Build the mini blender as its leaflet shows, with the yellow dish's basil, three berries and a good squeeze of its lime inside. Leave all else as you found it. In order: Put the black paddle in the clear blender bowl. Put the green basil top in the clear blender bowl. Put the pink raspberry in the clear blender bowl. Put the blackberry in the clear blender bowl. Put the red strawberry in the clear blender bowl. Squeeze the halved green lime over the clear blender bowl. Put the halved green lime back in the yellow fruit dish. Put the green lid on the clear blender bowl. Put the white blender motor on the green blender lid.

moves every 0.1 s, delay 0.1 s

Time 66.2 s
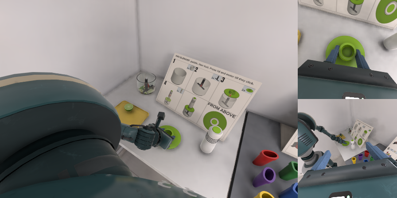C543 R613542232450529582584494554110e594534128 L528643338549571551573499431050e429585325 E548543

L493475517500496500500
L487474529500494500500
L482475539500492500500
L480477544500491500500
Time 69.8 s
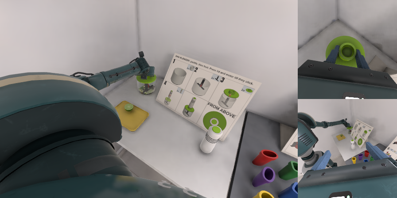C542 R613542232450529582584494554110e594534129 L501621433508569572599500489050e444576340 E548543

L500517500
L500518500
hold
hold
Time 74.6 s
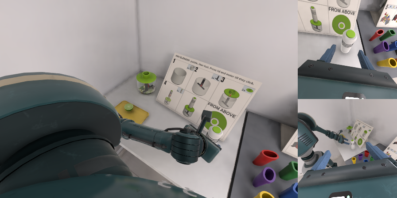C542 R613542232450529582584494554110e594534128 L559615315559566547563500422070e464602324 E548543

L518516514
L517516514
L515516513
L513515511
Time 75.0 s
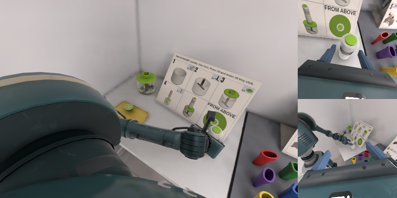C542 R613542232450529582584494554110e594534128 L566622321559566547563500422070e467602324 E548543

L511513508
L506507504
hold
hold
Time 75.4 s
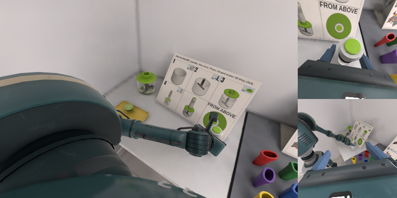C543 R613542232450529582584494554110e594534128 L571627324559566547563499422070e469602324 E548543

L499500500500500500460
L500500500500500500460
L500500500500500500460
L500500500500500500460
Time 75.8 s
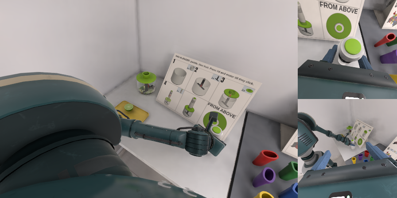C543 R613542232450529582584494554110e594534128 L571627324559566547563499422057e469602324 E548543

L500500500500500500460
L500500500500500500490
L500500500500500500490
L500500500500500500490
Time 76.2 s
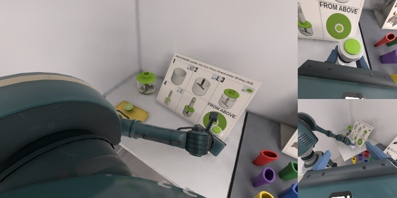C542 R613542232450529582584494554110e594534128 L571627324559566547563499422047e469602324 E548543

hold
hold
hold
hold
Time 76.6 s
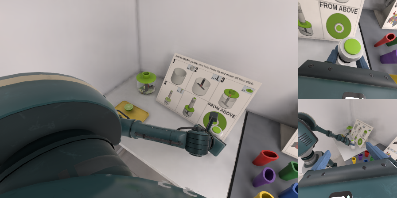C542 R613542232450529582584494554110e594534128 L571627324559566547563499422047e469602324 E548543

L499491502
L497481504
L490474514501497500500
L481474524500494500500
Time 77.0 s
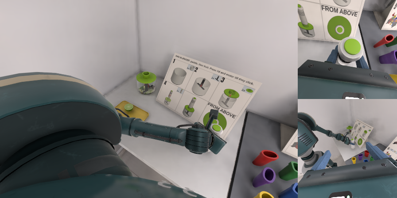C543 R613542232450529582584494554110e594534128 L570622326559566547563500422047e468600326 E548543

L475476532500493499500
L472478538500492499500
L470480540500491500500e474483512
L469479540501491500500e474482510
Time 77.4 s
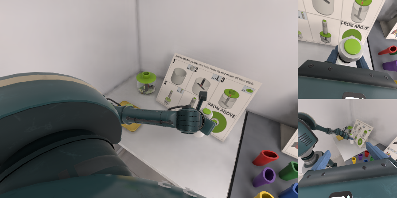C543 R613542232450529582584494554110e594534128 L558612341553566554572499430047e458592332 E548543

L469479539501491500500
L469480540500491500500
L470480539500491500500
L469479539501491500500
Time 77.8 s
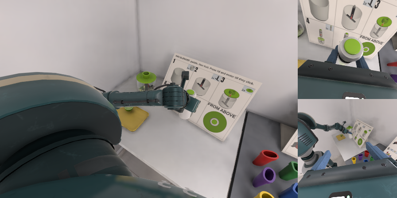C543 R613542231450529582584494554110e594534128 L547604356546566559579499439047e449585336 E548543

L469480539501491500500
L469480540500491500500
L470480540500491500500
L470481540501491500500
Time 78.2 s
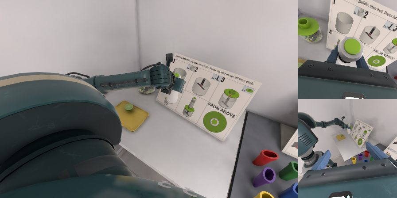C543 R613542232450529582584494554110e594534128 L531595377536566566588499452047e436570338 E548543

L471484541501491500500e486483499
L473488543501491500500
L475494546500491500500
L476497548500491500500
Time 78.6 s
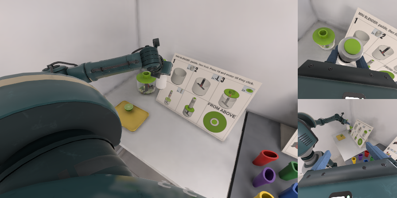C543 R613542232450529582584494554110e594534128 L519589396527565571594499465047e432564338 E548543

L477499548501491500500
L479500547501492500500
L479501548500491500500
L479501547500491500500
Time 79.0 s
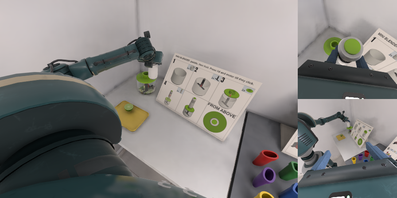C543 R613542232450529582584494554110e594534128 L509589418517565574597499478047e436566340 E548543

L483502539501493500500
L486504531501494500500
L492508518
L497511507500499501500
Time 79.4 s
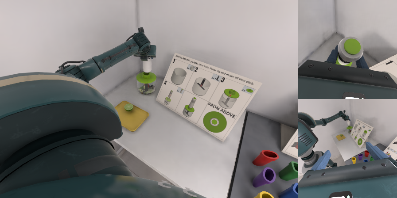C543 R613542232450529582584494554110e594534128 L502591433510565575599499487047e441567342 E548543

L500507501
hold
hold
hold
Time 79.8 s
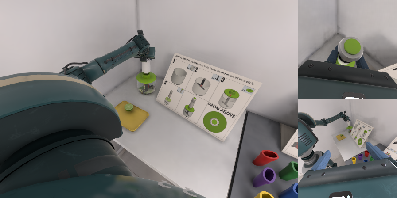C543 R613542232450529582584494554110e594534128 L501594435509565575599500488047e443568342 E548543

hold
hold
hold
hold
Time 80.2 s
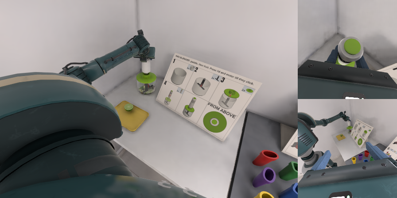C543 R613542232450529582584494554110e594534128 L501594435509566575599500488047e443568342 E548543

L501500499
L501503498
L501505498
L501506499
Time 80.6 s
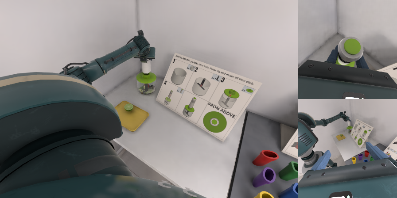C543 R613542232450529582584494554110e594534128 L502595435509565575599500488047e443569342 E548543

L500506500
L500506500
L501506499
L501505499
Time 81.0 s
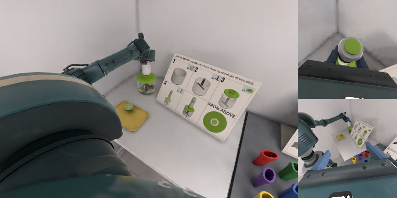C543 R613542232450529582584494554110e594534128 L502598435509565575599500488047e443570342 E548543

L501507499
L501510499
L501511499
L501512499
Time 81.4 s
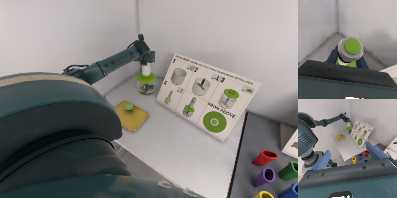C542 R613542232450529582584494554110e594534129 L502598435509564576599500488047e443570342 E548543

L501513499
L501514498
hold
hold
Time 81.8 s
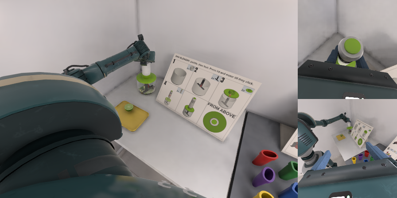C542 R613542232450529582584494554110e594534129 L502598435509564577599500488047e442570342 E548543

hold
hold
hold
hold
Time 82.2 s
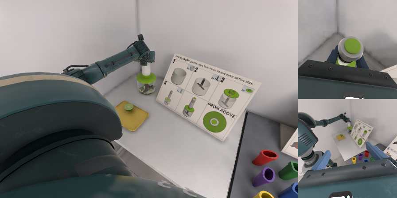C542 R613542232450529582584494554110e594534129 L502598435509564577599500488047e442570342 E548543

hold
hold
hold
hold
